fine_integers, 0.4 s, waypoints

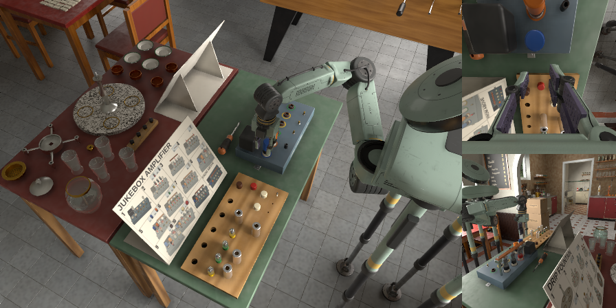R 598 -3 145, 0 -1 -100, -100 0 0, 34. Base. Camera 303 780 1189, 29 -53 -79, -89 -46 -2
59753,-305,14545,22214,-22176,112,3415,0,0,0

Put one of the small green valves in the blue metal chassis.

58615,15666,11646,22258,-22203,52,3411,7,-1,0
